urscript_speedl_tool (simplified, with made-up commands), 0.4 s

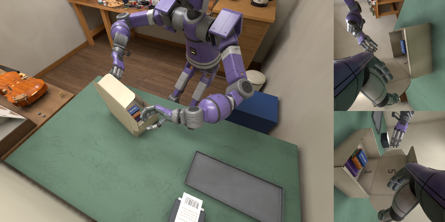R -300 569 649, -56 64 -52, 57 -16 -81, 57, tips 15 11 124, 21 83 125, 4 83 125, -13 84 121. L -89 586 370, -83 43 -35, 40 3 -92, 34, tips 15 -23 124, 21 -72 125, 4 -71 126, -13 -72 121. Base. Camera 747, 0 80 60, 100 0 0

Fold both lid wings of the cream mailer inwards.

right: speedl(in_tool([-0.020, -0.016, 0.050, -0.39, -0.23, -0.49]), a=5)
right: rq_move(105)
right: set_thumb([0.000, 0.000, 0.000])
right: set_index([0.000, 0.000, 0.000])
right: set_middle([0.000, 0.000, 0.000])
right: set_ring([0.000, 0.000, 0.000])
left: speedl(in_tool([0.000, 0.001, 0.001, 0.02, -0.02, 0.01]), a=5)
left: rq_move(165)
left: set_thumb([0.000, 0.000, 0.000])
left: set_index([0.000, 0.000, 0.000])
left: set_middle([0.000, 0.000, 0.000])
left: set_ring([0.000, 0.000, 0.000])
set_base([0.000, 0.000, 0.000])
